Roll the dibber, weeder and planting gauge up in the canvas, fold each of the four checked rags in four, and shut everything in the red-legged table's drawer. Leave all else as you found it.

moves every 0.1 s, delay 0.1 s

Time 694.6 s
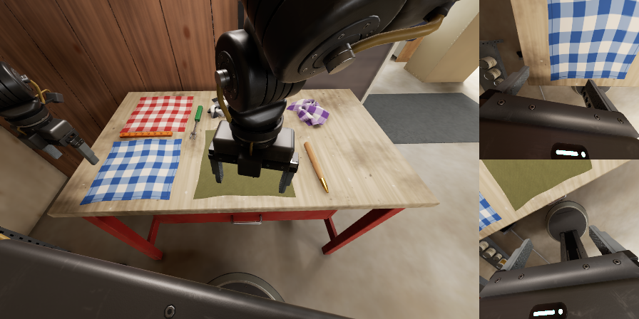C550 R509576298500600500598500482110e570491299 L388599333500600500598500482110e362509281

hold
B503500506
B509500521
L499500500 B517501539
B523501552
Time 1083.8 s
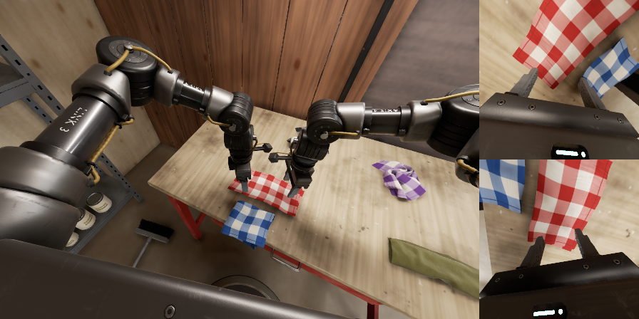C550 R547641337493600499488500599067e602549314 L509640341508600500512499401079e449543343

R498495523500482501507 L506496485501482500496
R498496522500482501500 L507496485501483500500
R498497520500482501500 L508497486500483500500
R496499515500482500500 L509499489500482500500e511500499
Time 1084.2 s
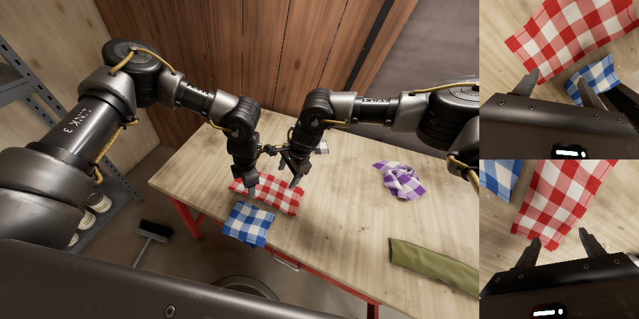C550 R546639347492600496463501593074e597546316 L512639335508600503536500407075e452543343

R494501511500482500504 L509502492500482500503e514502498
R492503508500483500500 L510504495500482500500e514504498
R491505506500483501500 L511505497501482500504
R491505505500482501500 L512505498501482499500
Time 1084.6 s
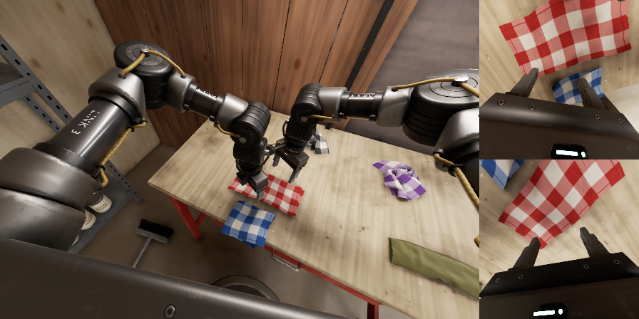C550 R543640350493600494441501581078e590545317 L516640333507600506559501419079e458544342

R491505504500482501504 L513505498501482499500
R491505505499482500500 L512505498501482499500
R490505505499482501500 L511505499501483499504
R491505504499483501500 L511505499501483499500
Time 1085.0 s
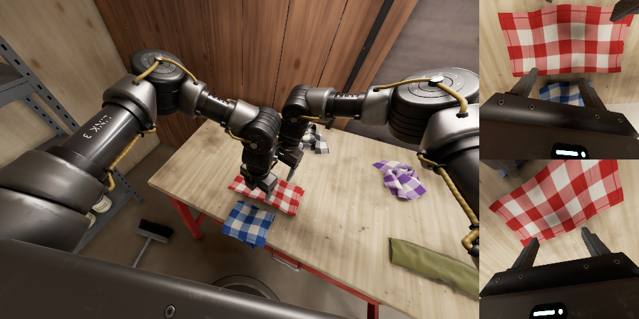C550 R539642352494599491422501563082e582546319 L521642332506599509578501437083e463548341

R492504504500485501500 L510504498500484499500
R494503503500488501500e486498501 L509503498500488499500e508511499
R496502502500492500500 L506502499501492499500e503517499
R498501501500496500500
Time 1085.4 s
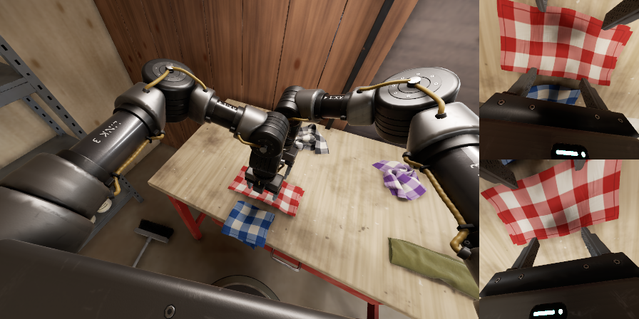C550 R536644354494599489412500548082e577546319 L524644332506599511588500452083e466553340

L500501500500499500500
L500500500
hold
hold
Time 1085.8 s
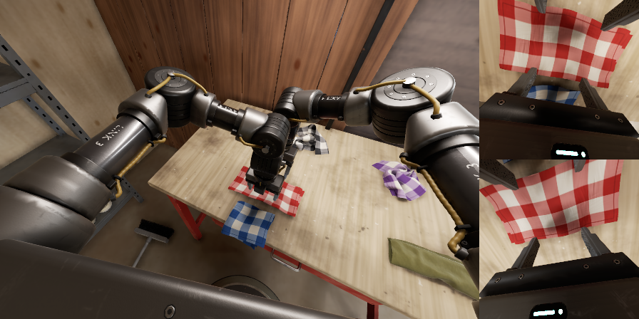C550 R536644354494599489412500547082e577546319 L524644332506599511588500453083e466554340

R499503499 L500502500
R498506498499500500500 L499506500501500500500
R497510497 L499511501502501499500
R497513497498500501500 L499514501
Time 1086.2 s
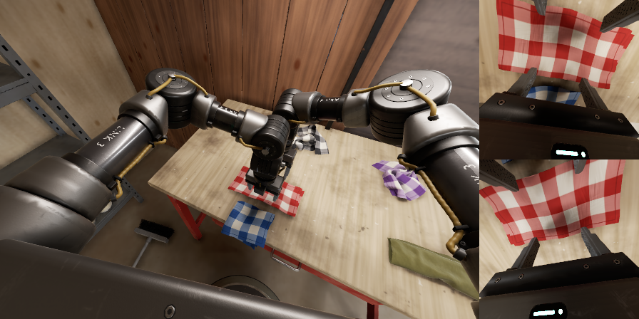C550 R536646353494599488412500547082e576548320 L524647332506599512588500453083e467556340

R497515497 L499514501502501500500
R497514497498500501500 L499513501502501500500
R498511498 L500512501
R499510498 L500510501
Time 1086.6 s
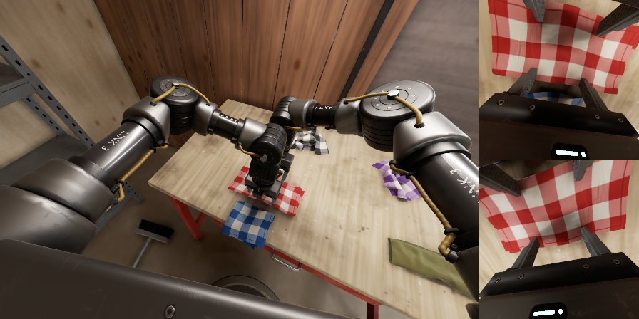C550 R534652352493599486412500547082e574553320 L524652332507599514587501452083e467560340

R500509499 L500508500
R500507500 L500507499
R500505500 L500506500
R500503500 L500504500
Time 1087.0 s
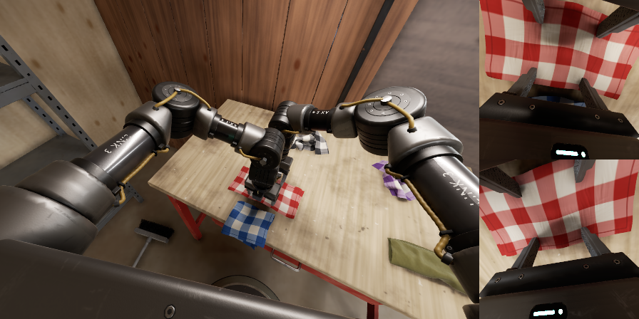C550 R534655352493599486412500547082e574555320 L524655332507599514587501451083e467563339

hold
R500502500500500500497 L500502500500500500497
R500502500500500500508
hold
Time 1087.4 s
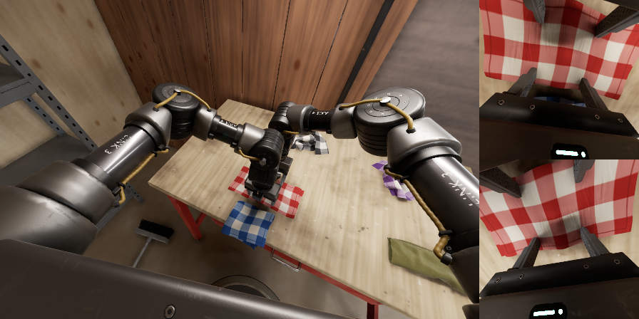C550 R534655352493599486412500547079e574555320 L524655332507599514587500452080e466563340

hold
R500502499500500500495 L499502501500500501494
hold
hold
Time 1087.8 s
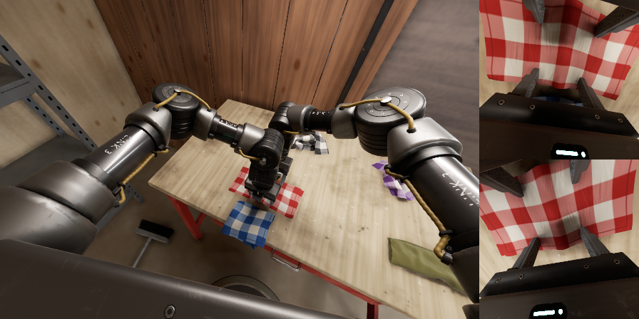C550 R534655352493599487412500547075e574555320 L524655332507599514587500452074e466563340

R500502500
hold
hold
R500502500499500500495 L500502501501500500495
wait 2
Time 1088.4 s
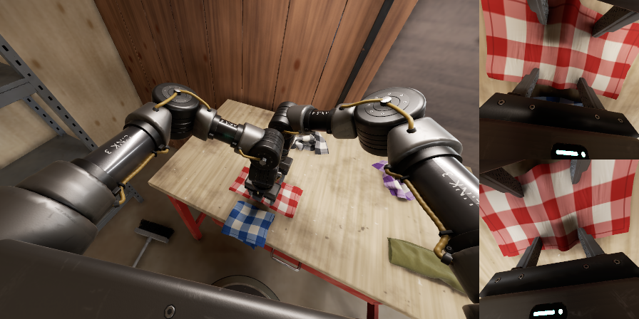C550 R534655352493599486412500547070e573555320 L524655332507599514587500451074e466563340

hold
R500503500500500500495 L499502501500500501495
hold
hold
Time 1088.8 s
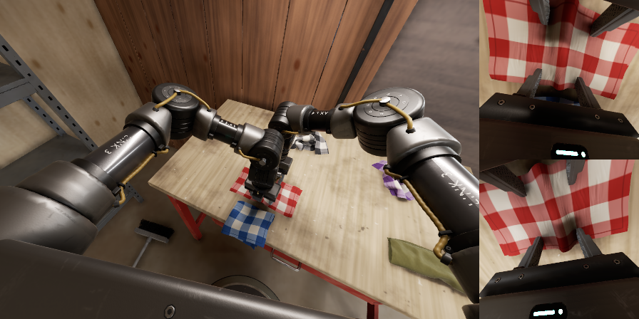C550 R534655352493599486412500547065e574555320 L524655333507599514587500451065e466563340

R500502500500500500494 L499502501500500500494
hold
hold
R500502500499500500495 L500502501500500501495
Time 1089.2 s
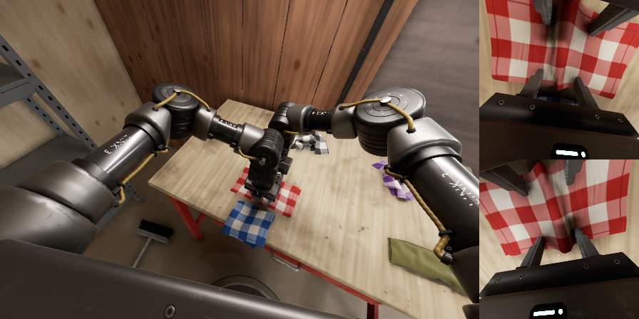C550 R534655352493599486412500547059e574555320 L524655332508599514587500451059e466563340

hold
R500502500500500500500
hold
R500502500500500500495 L500502500500500500495
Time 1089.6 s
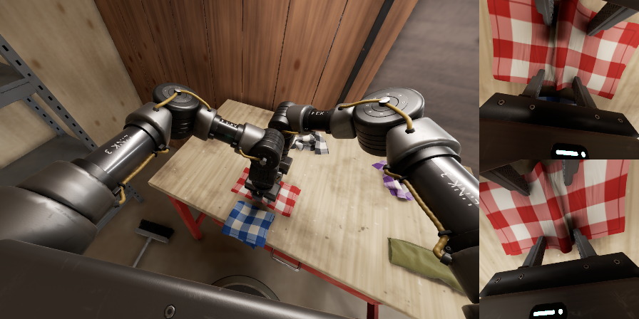C550 R534655352493599486412500547054e574555320 L524655333507599514587501451054e467563340

hold
hold
hold
R501502500500500500495 L499502501500500500495
hold
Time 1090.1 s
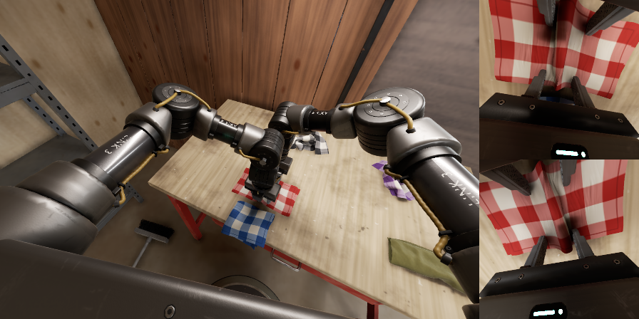C550 R534655352493599486412500547045e574555320 L524655332507599514587500451045e466563340

hold
hold
R500502500499500500495 L500502500500500501495
hold
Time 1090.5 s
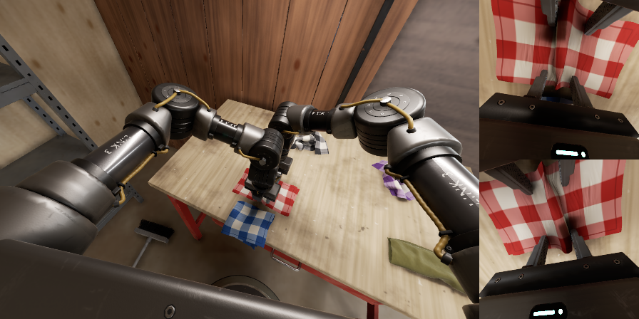C550 R534655352493599486412500547040e574555320 L524655333507599514587501451040e467563340

R500502499500500500500
hold
R500503500500500500495 L500502500500500500494
hold
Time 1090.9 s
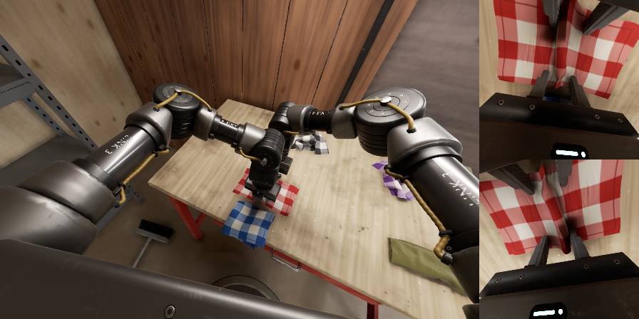C550 R534655352493599486412500547035e574555320 L524655332507599514587501451034e467563340

hold
hold
R500502500500500500497 L500502501500500500497
L500502501500500500509
hold
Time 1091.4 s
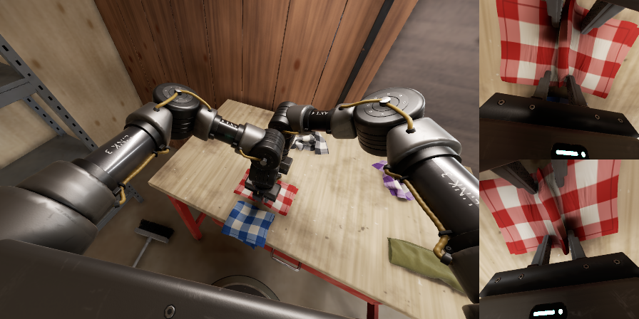C550 R534655352493599486412500547032e574555320 L524655333507599514587501451031e467563340

hold
hold
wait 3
R500502500499500500497 L500502500500500500497
R500502500499500500508
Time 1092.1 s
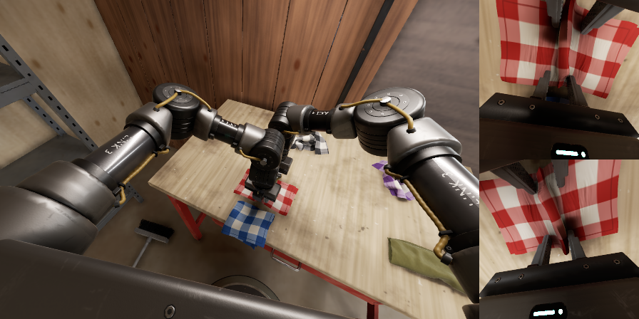C550 R534655352493599486412500547032e573555320 L524655333507599514587501451033e467563340

R500502500500500500500
hold
R500502500500500500496 L500502501500500500496
hold
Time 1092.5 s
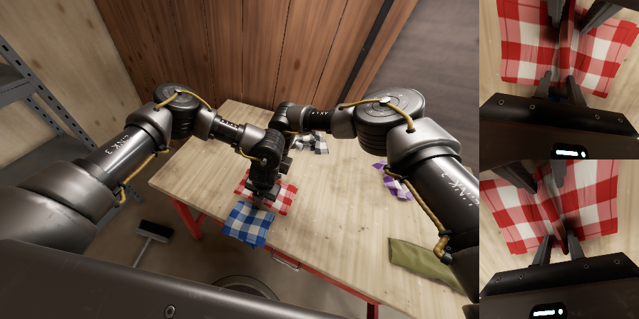C550 R534655352493599486412500547027e573555320 L524655332507599514587501451026e467563340

hold
hold
R500502500500500500496 L499502500500500500496
hold
hold
